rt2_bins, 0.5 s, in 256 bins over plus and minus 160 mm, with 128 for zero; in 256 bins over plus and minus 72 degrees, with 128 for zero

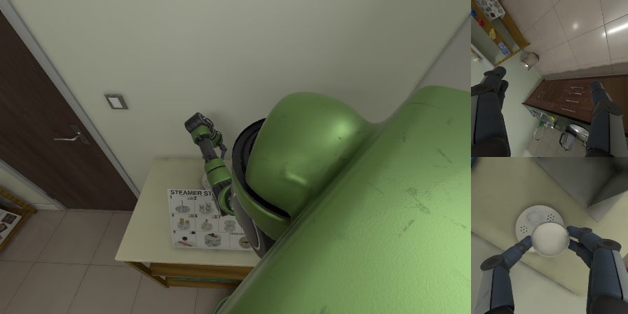R 470 -571 216, -17 18 -97, 31 94 12, 48, tips 0 -32 145, 12 33 147, -12 32 147. L 531 582 273, 49 31 -81, -87 19 -46, 126, tips 0 75 145, 12 -74 147, -12 -74 147. Base. Head -60 49. Camera 74 -68 976, 33 -57 -76, -87 -50 0

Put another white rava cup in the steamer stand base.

0 147 140 50 119 125 132 187 128 128 128 128 128 128 128 128 128 128 128 128 128 128 128 0 128 128 128 128 128 128 128 128 128 128 128 128 128 128
